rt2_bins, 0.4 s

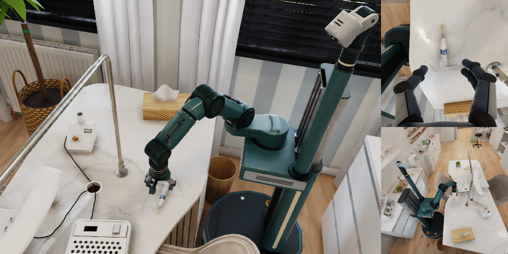R 433 291 847, 1 -17 -99, 100 1 1, 61, tips 0 -38 123, 10 37 124, -10 37 123. Camera 219 1043 1862, 12 -73 -67, -98 -21 6

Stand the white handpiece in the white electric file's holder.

0 128 128 118 128 128 128 109 128 128 128 128 128 128 128 128 128
